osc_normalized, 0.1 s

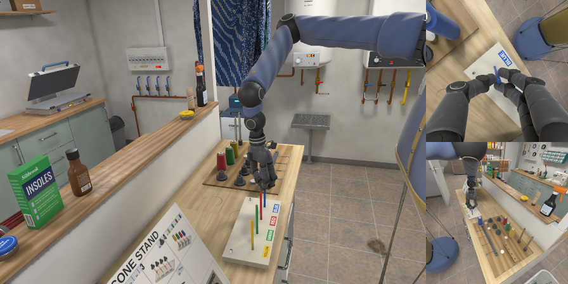R 577 -190 985, -11 0 -99, -76 65 8, 0, tips 0 -13 176, 15 11 178, -15 4 176. Base. Camera 376 784 1600, 35 -85 -39, -94 -35 -7

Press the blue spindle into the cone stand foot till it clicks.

[0.000, 0.000, 0.000, 0.000, 0.000, 0.000, 0.90, 0.000, -0.021, 0.000, 0.000, 0.023, 0.000, 0.000, 0.032, 0.003, 0.000, 0.000, 0.000]
